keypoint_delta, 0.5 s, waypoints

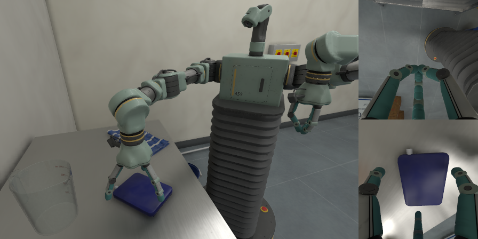R -118 401 432, 0 100 1, 89 0 46, 142, tips 0 -82 146, 71 41 146, -71 41 147. L 393 278 549, 0 100 0, -82 0 57, 0, tips 0 8 146, 5 -4 147, -8 -3 147. Camera 446, 0 41 91, 100 0 0

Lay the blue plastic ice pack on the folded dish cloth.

R511506504503499497498499506t500500500i500500500m500500500 L500500500t500497498i495503498m505502498
